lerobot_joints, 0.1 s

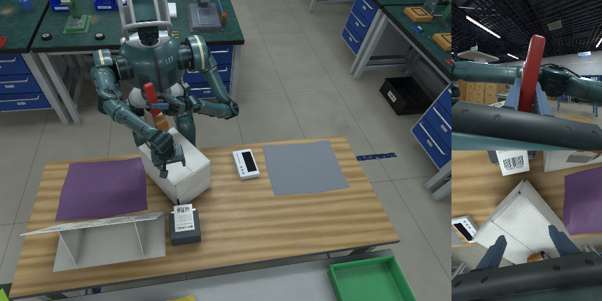R joints 105 1 -109 33 126 -99 -141, 578 -58 243, -20 12 -97, -14 -99 -10, 80. L joints 39 19 -43 124 -113 13 -23, 395 -75 407, 25 -85 46, -91 -37 -19, 22. Torso joints 371. Base. Camera 1231 -137 1167, -56 26 -79, 36 93 5
{"right_j1.pos": 105.2, "right_j2.pos": 1.3, "right_j3.pos": -108.9, "right_j4.pos": 33.2, "right_j5.pos": 125.6, "right_j6.pos": -99.2, "right_j7.pos": -141.2, "right_grip.pos": 72, "left_j1.pos": 39.5, "left_j2.pos": 19.5, "left_j3.pos": -42.9, "left_j4.pos": 124.0, "left_j5.pos": -113.5, "left_j6.pos": 13.5, "left_j7.pos": -22.5, "left_grip.pos": 20, "t1.pos": 371.1, "forward.pos": 0.0, "left.pos": 0.0, "turn_left.pos": 0.0}

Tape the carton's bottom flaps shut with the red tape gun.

{"right_j1.pos": 104.6, "right_j2.pos": 3.1, "right_j3.pos": -107.8, "right_j4.pos": 34.1, "right_j5.pos": 126.9, "right_j6.pos": -99.4, "right_j7.pos": -134.5, "right_grip.pos": 72, "left_j1.pos": 38.7, "left_j2.pos": 19.3, "left_j3.pos": -42.7, "left_j4.pos": 123.8, "left_j5.pos": -113.6, "left_j6.pos": 13.7, "left_j7.pos": -21.9, "left_grip.pos": 0, "t1.pos": 370.8, "forward.pos": 0.0, "left.pos": 0.0, "turn_left.pos": 0.0}
